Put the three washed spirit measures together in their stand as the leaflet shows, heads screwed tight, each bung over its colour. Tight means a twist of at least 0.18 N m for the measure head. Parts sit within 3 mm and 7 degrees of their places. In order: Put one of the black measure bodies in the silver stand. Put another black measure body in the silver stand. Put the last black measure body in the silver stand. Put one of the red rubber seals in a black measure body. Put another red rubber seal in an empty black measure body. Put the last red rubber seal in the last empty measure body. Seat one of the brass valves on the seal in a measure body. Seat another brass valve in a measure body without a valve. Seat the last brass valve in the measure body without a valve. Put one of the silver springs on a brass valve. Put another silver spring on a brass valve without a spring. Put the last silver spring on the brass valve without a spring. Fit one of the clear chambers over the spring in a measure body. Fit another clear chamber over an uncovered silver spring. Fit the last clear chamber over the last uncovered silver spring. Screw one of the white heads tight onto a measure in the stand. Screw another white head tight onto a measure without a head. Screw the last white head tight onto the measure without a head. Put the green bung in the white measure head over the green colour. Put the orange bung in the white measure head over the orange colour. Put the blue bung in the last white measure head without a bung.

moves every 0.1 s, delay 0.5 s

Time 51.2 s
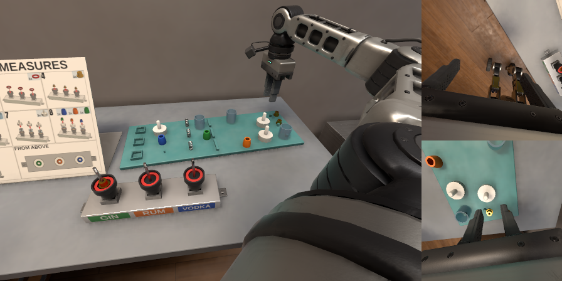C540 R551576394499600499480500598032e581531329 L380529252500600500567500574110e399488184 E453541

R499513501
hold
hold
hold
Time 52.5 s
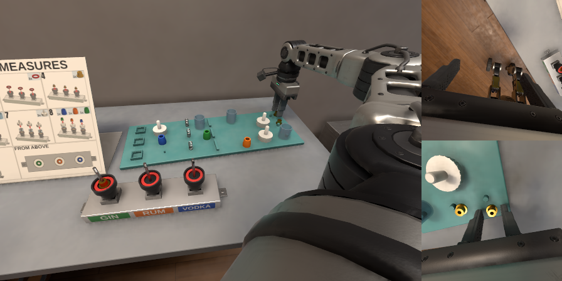C540 R560595402500600500484500599032e577533332 L380529252500600500567500574110e399488184 E453541

R497474497
R488462489
R478457480
R467466469
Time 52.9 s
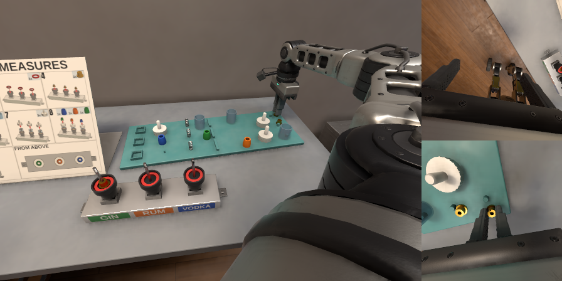C540 R560595402500600500485500599014e577533332 L380529252500600500567500574110e399488184 E453541

R459480461
R455487458
R454489457
R453490456
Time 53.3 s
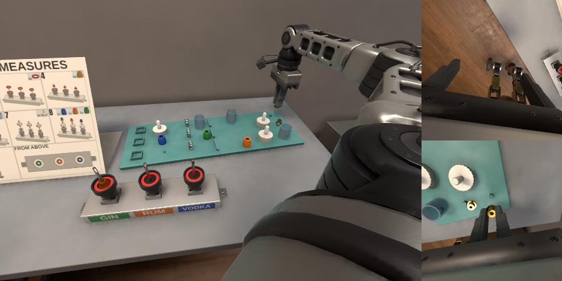C540 R553578396500600501485499599014e581532329 L380529252500600500567500574110e399488184 E453541

R453490456
R453491456
R453491456
R452490457
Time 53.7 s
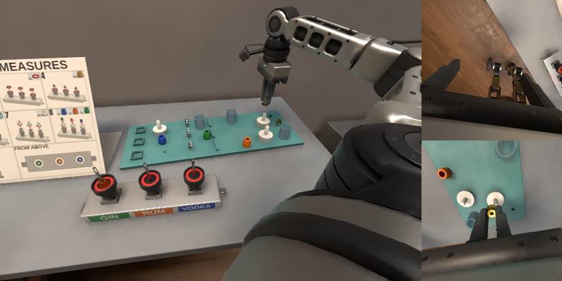C540 R536572379500600501485499599014e584531326 L380529252500600500567500574110e399488184 E453541

R453490457e472496520
R453490456e467493520 Le500497499
R453491456e461491520
R453490456e456491520
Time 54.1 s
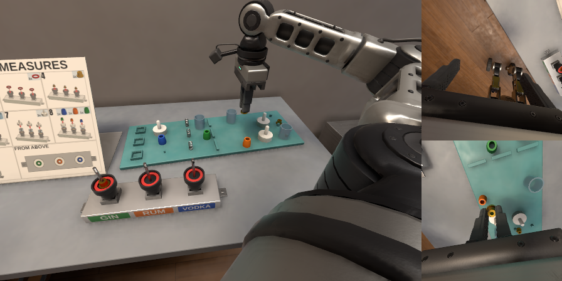C540 R516568360500600501485499599014e580531330 L380529252500600500567500574110e399488184 E453541

R453489457
R453490457
R454491457
R458493460
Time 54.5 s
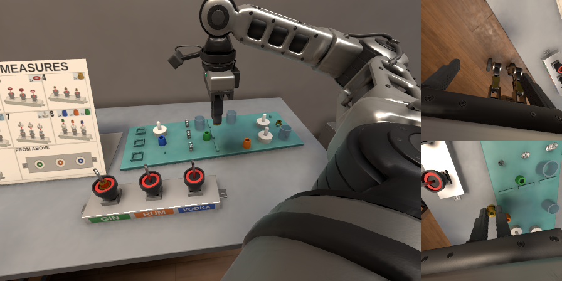C540 R496564341500600501485499599014e565528339 L380530252500600500567500574110e399488184 E453541

R464498466
R476509478499499501500
R489517489
R497513497
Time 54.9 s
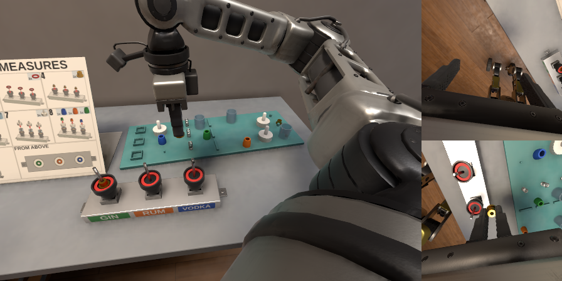C540 R473558320501600501485499599014e541524345 L380529252500600500567500574110e399487184 E453541

R499505500
hold
hold
R501502500
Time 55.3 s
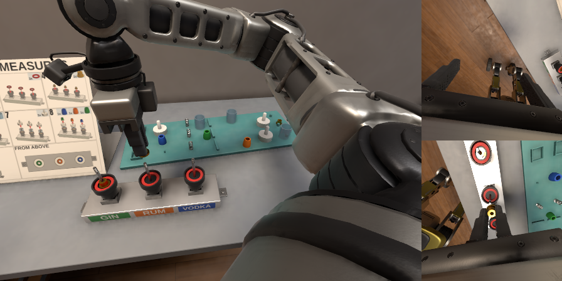C540 R465562312500600500484500599014e527523345 L380529252500600500567500574110e399488184 E453541

R501504500
R500507500
R500511500e501502500
R500519500e504504501
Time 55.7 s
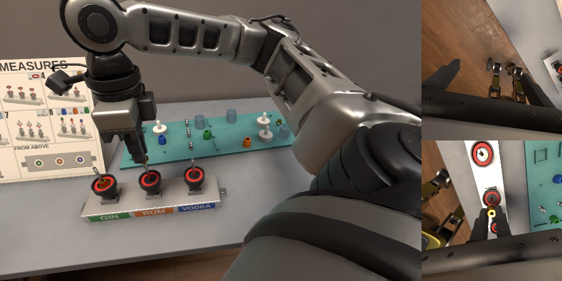C540 R465563312500600500484500599014e526524345 L380529252500600500567500574110e399488184 E453541

R500527501
R500529501
R500525500500500500510
R500514499
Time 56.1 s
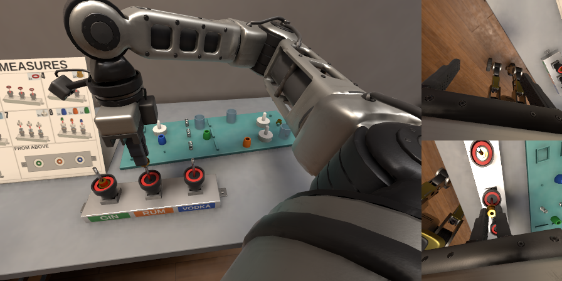C540 R465566312500600500484500599014e527525346 L380529252500600500567500574110e399488184 E453541

hold
R500500500
hold
hold
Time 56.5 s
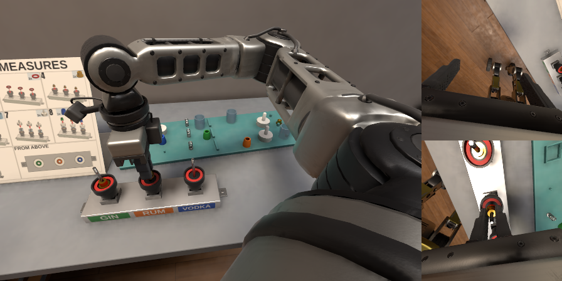C540 R465579312500600500484500599024e528530346 L380529252500600500567500574110e399488184 E453541

R500486500
R501470501
R506456503500499500500
R515451506500496500508
R531466513500493500500
R547487520500491500500
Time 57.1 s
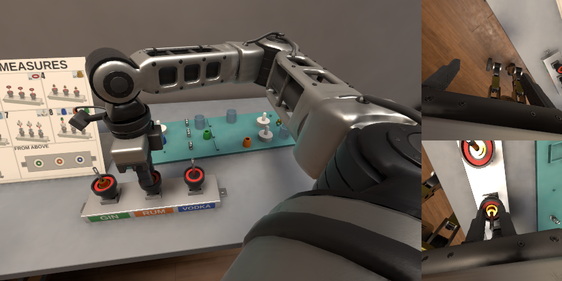C540 R465579312500600500484500599024e528529346 L380529252500600500567500574110e399488184 E453541

R555503526500490500500
R557511530500490499500
R556514533500490499500
R554514536500490499500
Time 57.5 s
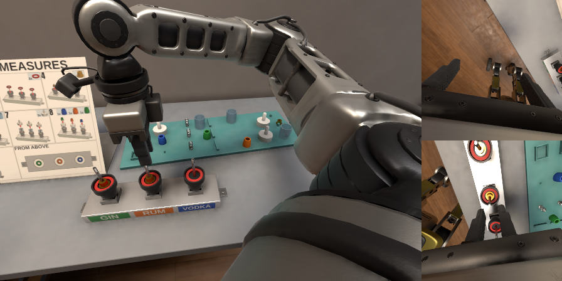C540 R472559315500600500478500598032e535523346 L380529252500600500567500574110e399488184 E453541

R552515540500490499500
R550515543500490499500
R548514545501490499500
R547514546501490500500e526502476
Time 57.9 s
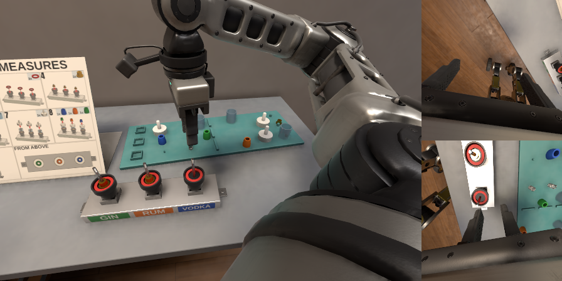C540 R496562328499600500464500593032e565529339 L380529252500600500567500574110e399488184 E453541

R546515547501490500500e518503482
R546515548501491500500e512502487
R546514548501491499500e507501494
R546515548501490499500
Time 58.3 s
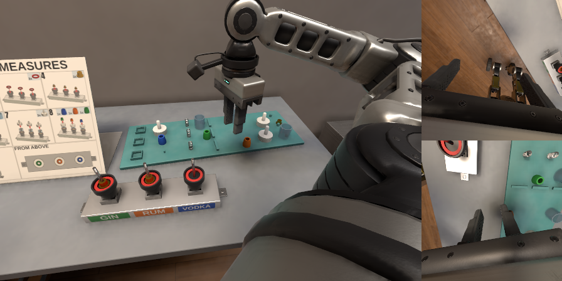C540 R516567344500600499452500587032e585531325 L380529252500600500567500574110e399488184 E453541

R545516548501490500500
R543518545501490500500
R534529535501491499500
R522539524501493499500
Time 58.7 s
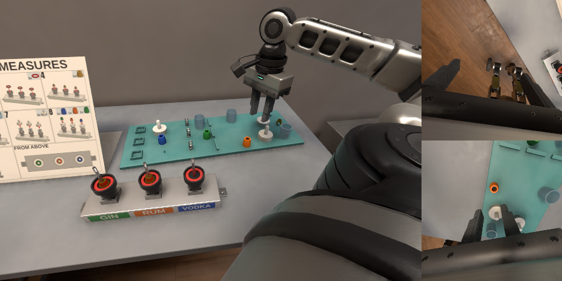C540 R536574364499600499439500579032e591531319 L380529252500600500567500574110e399487184 E453541

R510536513501496499500
R503526505
R499514501
hold
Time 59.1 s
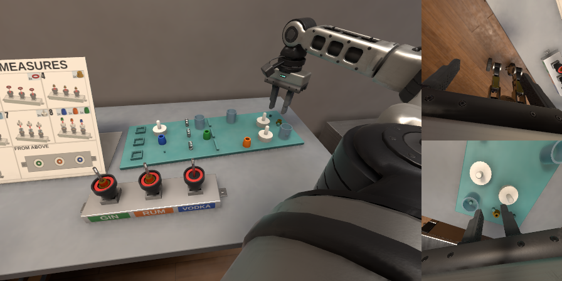C540 R555581384499600499428500569032e590531321 L380529252500600500567500574110e399488184 E453541

hold
hold
R500500501500500500479
hold
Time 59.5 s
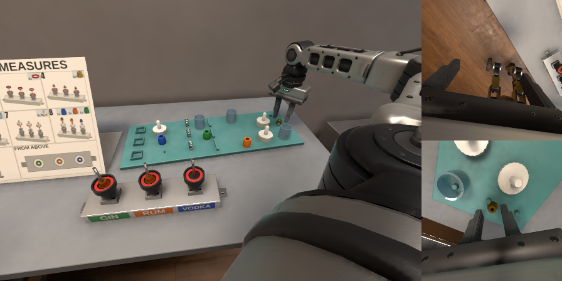C540 R560595388500600500424500565032e588531323 L380529252500600500567500574110e399488184 E453541

R500500500
hold
R500493499
R499481499
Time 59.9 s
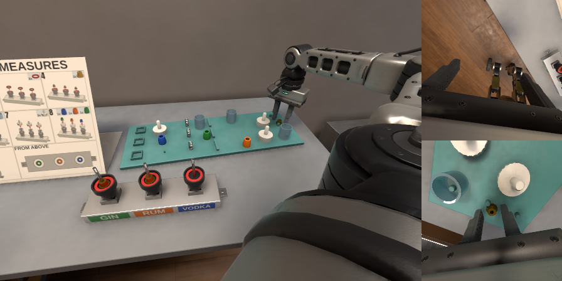C540 R560595388500600500425500566021e588531323 L380529252500600500567500574110e399488184 E453541

R493467494
R484456484
R474458473
R464469463e506502494
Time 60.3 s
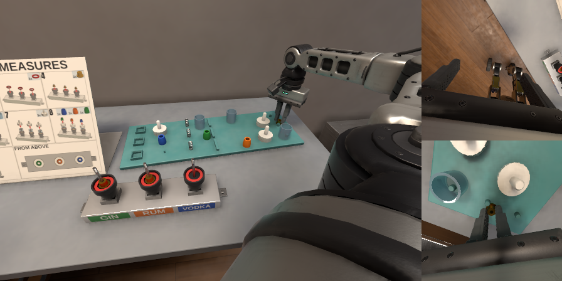C540 R560594388500600500424500566014e588531322 L380529252500600500567500574110e399487184 E453541

R458479457e504504498
R456483455
R456485454
R456485454
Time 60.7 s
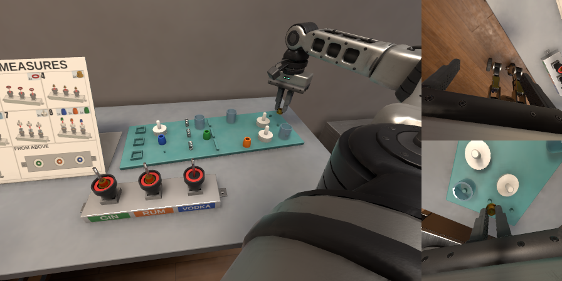C540 R551576380500600501425500566014e590530320 L380529252500600500567500574110e399487184 E453541

R455485454
R455485454
R455485454
R455485454
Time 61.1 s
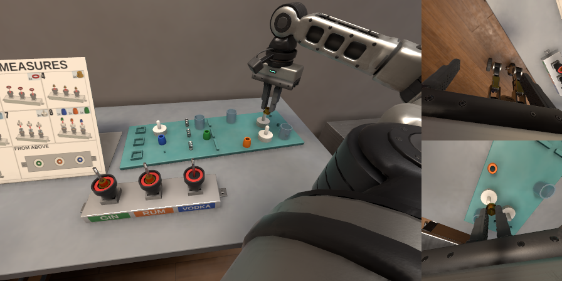C540 R534569362500600501425500566014e590531320 L380529252500600500567500574110e399487184 E453541

R455484454
R455484454e451488529
R457490457e449487525
R462499462e453490519
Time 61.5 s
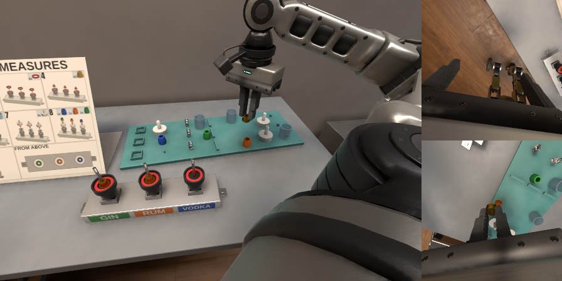C540 R515562342500600501425500566014e582530328 L380529252500600500567500574110e399488184 E453541

R473511471e466495511
R485521484
R494520494
R499510498
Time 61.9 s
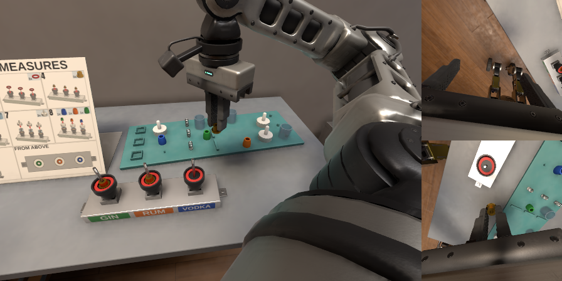C540 R496556323500600501425500566014e561526341 L380529252500600500567500574110e399488184 E453541

hold
hold
hold
R500502501
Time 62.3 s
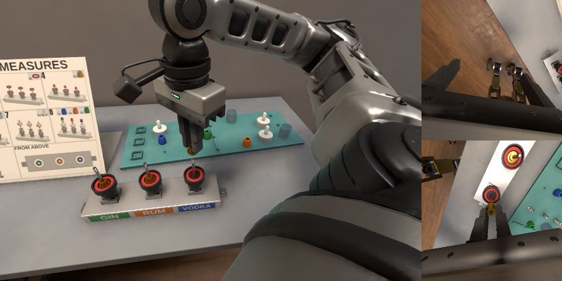C540 R489562315500600500424500566014e552526344 L380529252500600500567500574110e399487184 E453541

R500505501
R500508501
R500511500
R500519500
R500527500
